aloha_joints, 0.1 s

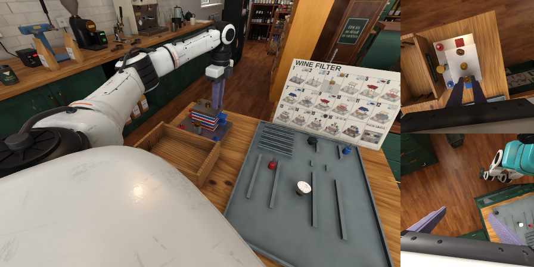R joints 170 54 -141 83 126 -115 17, 360 -421 419, 0 0 -100, 0 100 0, 128. L joints 85 57 -71 58 80 -101 -70, 529 513 140, 0 0 -100, 94 35 0, 23. Torso joints 389. Base. Head 54 41. Camera 119 68 506, 44 61 -66, 81 -59 0
[1.485, 0.993, -1.238, 1.008, 1.390, -1.766, -1.218, 0.18, 2.959, 0.939, -2.466, 1.447, 2.200, -2.008, 0.302, 1.00, 0.389, 0.000, 0.000, 0.000, 0.943, 0.721]

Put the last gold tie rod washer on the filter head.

[1.476, 0.996, -1.238, 1.012, 1.391, -1.760, -1.218, 0.13, 2.958, 0.939, -2.466, 1.447, 2.200, -2.008, 0.302, 1.00, 0.389, 0.000, 0.000, 0.000, 0.942, 0.721]
